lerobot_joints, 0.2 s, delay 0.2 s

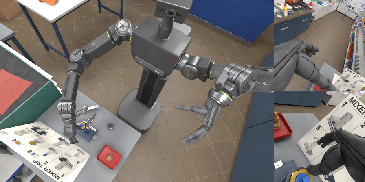R joints 60 32 -65 72 67 -52 8, 637 -125 154, -7 12 -99, 88 48 0, 59, tips 15 8 105, 20 80 105, 5 79 105, -8 34 55, -18 33 50. L joints 7 115 34 119 103 -62 116, 449 258 628, 50 -68 -54, -71 -68 21, 81, tips 13 10 103, 18 -89 104, 3 -89 105, -11 -90 102, -24 -88 86. Torso joints 812. Base. Camera 654 175 1049, -45 -18 -88, -55 83 11
{"right_j1.pos": 59.8, "right_j2.pos": 32.0, "right_j3.pos": -65.0, "right_j4.pos": 72.1, "right_j5.pos": 67.3, "right_j6.pos": -51.5, "right_j7.pos": 7.6, "right_grip.pos": 73, "right_thumb_x.pos": 15.4, "right_thumb_y.pos": 8.0, "right_thumb_z.pos": 104.7, "right_index_x.pos": 20.3, "right_index_y.pos": 79.7, "right_index_z.pos": 105.2, "right_middle_x.pos": 5.5, "right_middle_y.pos": 79.1, "right_middle_z.pos": 105.4, "right_ring_x.pos": -8.1, "right_ring_y.pos": 34.3, "right_ring_z.pos": 54.9, "right_little_x.pos": -18.0, "right_little_y.pos": 32.9, "right_little_z.pos": 50.1, "left_j1.pos": 7.4, "left_j2.pos": 114.7, "left_j3.pos": 34.5, "left_j4.pos": 119.3, "left_j5.pos": 102.7, "left_j6.pos": -62.3, "left_j7.pos": 115.7, "left_grip.pos": 100, "left_thumb_x.pos": 12.6, "left_thumb_y.pos": 10.3, "left_thumb_z.pos": 103.3, "left_index_x.pos": 17.8, "left_index_y.pos": -89.0, "left_index_z.pos": 104.3, "left_middle_x.pos": 3.3, "left_middle_y.pos": -89.5, "left_middle_z.pos": 105.3, "left_ring_x.pos": -10.6, "left_ring_y.pos": -90.1, "left_ring_z.pos": 102.1, "left_little_x.pos": -23.6, "left_little_y.pos": -87.9, "left_little_z.pos": 85.7, "t1.pos": 812.4, "forward.pos": 0.0, "left.pos": 0.0, "turn_left.pos": 0.0}

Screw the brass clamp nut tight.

{"right_j1.pos": 57.3, "right_j2.pos": 38.0, "right_j3.pos": -65.1, "right_j4.pos": 81.5, "right_j5.pos": 66.7, "right_j6.pos": -51.5, "right_j7.pos": 10.0, "right_grip.pos": 88, "right_thumb_x.pos": 8.4, "right_thumb_y.pos": -4.7, "right_thumb_z.pos": 103.8, "right_index_x.pos": 20.3, "right_index_y.pos": 79.7, "right_index_z.pos": 105.2, "right_middle_x.pos": 5.5, "right_middle_y.pos": 79.3, "right_middle_z.pos": 105.4, "right_ring_x.pos": -8.1, "right_ring_y.pos": 34.3, "right_ring_z.pos": 55.0, "right_little_x.pos": -18.3, "right_little_y.pos": 33.3, "right_little_z.pos": 49.3, "left_j1.pos": 7.7, "left_j2.pos": 114.4, "left_j3.pos": 34.5, "left_j4.pos": 119.3, "left_j5.pos": 102.8, "left_j6.pos": -62.6, "left_j7.pos": 115.6, "left_grip.pos": 100, "left_thumb_x.pos": 12.6, "left_thumb_y.pos": 10.3, "left_thumb_z.pos": 103.3, "left_index_x.pos": 17.8, "left_index_y.pos": -89.0, "left_index_z.pos": 104.3, "left_middle_x.pos": 3.3, "left_middle_y.pos": -89.5, "left_middle_z.pos": 105.3, "left_ring_x.pos": -10.6, "left_ring_y.pos": -90.1, "left_ring_z.pos": 102.1, "left_little_x.pos": -23.6, "left_little_y.pos": -87.9, "left_little_z.pos": 85.7, "t1.pos": 811.9, "forward.pos": -0.2, "left.pos": -0.1, "turn_left.pos": 0.0}
